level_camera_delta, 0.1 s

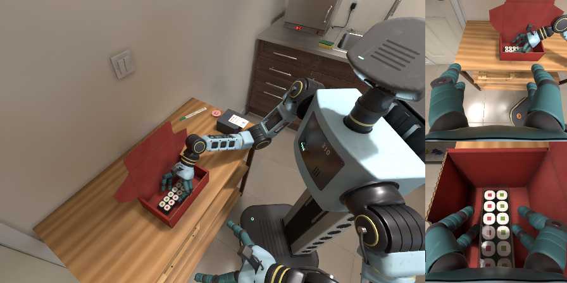R -142 752 377, -40 70 -60, -83 0 55, 68, tips 19 -42 127, 19 42 127, -19 35 129, -19 -36 129. L 29 523 111, -67 60 44, 55 0 83, 112, tips 19 66 131, 19 -66 131, -19 -66 131, -19 66 131. Base. Camera 789, 1 75 66, 100 -2 0

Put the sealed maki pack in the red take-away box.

R500500500t500500500i500500499m500504500r500497500 L500500500500500500500 B500500500
